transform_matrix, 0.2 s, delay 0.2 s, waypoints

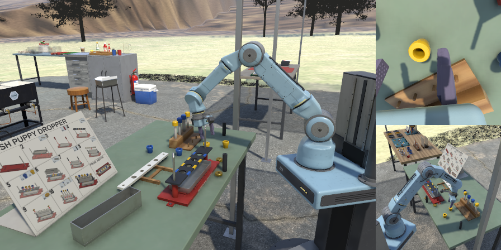R 496 -250 81, -14 20 -97, 81 58 0, 66. Camera 799 1012 596, -17 -93 -33, -98 19 -2
matrix: -0.563 0.814 -0.141 0.496 0.788 0.581 0.204 -0.250 0.248 0.003 -0.969 0.081; gripper: 0.066

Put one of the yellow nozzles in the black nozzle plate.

matrix: -0.620 0.767 -0.168 0.488 0.740 0.642 0.203 -0.264 0.263 0.002 -0.965 0.065
